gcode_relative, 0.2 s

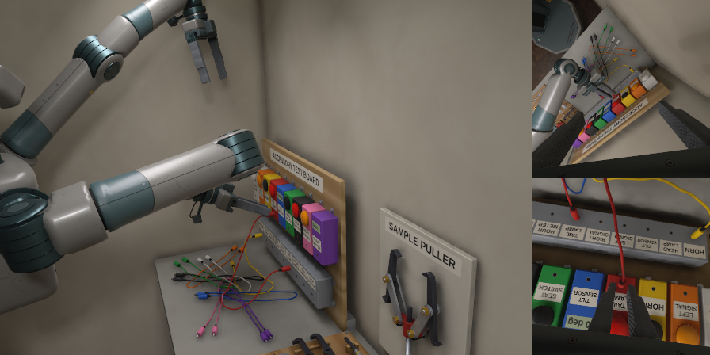R 736 -68 1086, 84 -30 -45, 34 94 0, 20. L 698 89 1485, 13 -19 -97, 82 57 0, 128. Base. Camera -49 -1100 1572, 59 76 -28, 78 -62 -6

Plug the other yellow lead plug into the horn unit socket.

T1 G91 G1 X-19.0 Y9.3 Z13.0 A0.5 B1.4 C2.6 S22.6
